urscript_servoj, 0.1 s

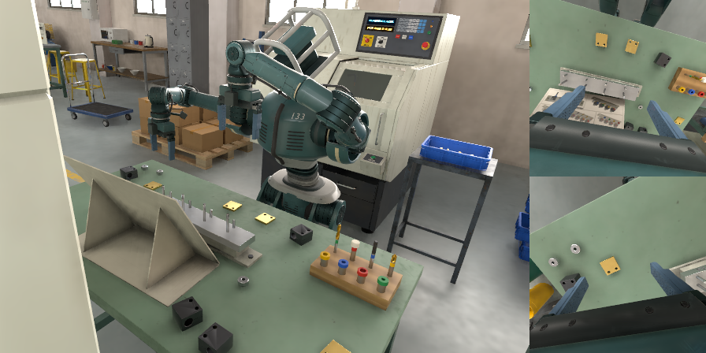R joints 90 94 -77 127 -82 101 -137, 302 -395 147, 0 0 -100, 17 99 -1, 110. L joints 116 13 -74 92 -62 109 -92, 353 0 330, 0 0 -100, 0 100 0, 110. Torso joints 367. Base. Camera 1122 612 631, -76 -51 -41, -57 82 6
servoj([1.5788, 1.6460, -1.3437, 2.2158, -1.4312, 1.7628, -2.3912]) # right
rq_move(0) # right
servoj([2.0245, 0.2261, -1.2913, 1.6084, -1.0872, 1.9025, -1.6121]) # left
rq_move(0) # left
set_torso([0.367])
set_base([0.000, 0.000, 0.0000])

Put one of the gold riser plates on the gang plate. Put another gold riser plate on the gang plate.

servoj([1.5449, 1.5718, -1.3776, 2.2037, -1.3361, 1.7531, -2.2442]) # right
rq_move(93) # right
servoj([2.0794, 0.3283, -1.3957, 1.6381, -1.0466, 1.8485, -1.6598]) # left
rq_move(93) # left
